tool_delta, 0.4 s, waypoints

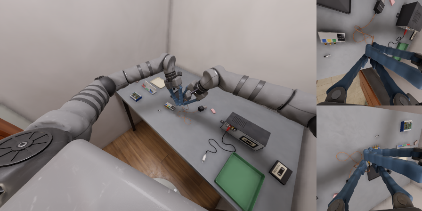R 159 481 466, -33 90 30, -66 -44 60, 18. L 130 481 447, 34 86 -38, 61 -51 -61, 6. Camera 624, 0 75 66, 100 0 0

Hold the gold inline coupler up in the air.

R488499498492521520500 L515486501493509561494
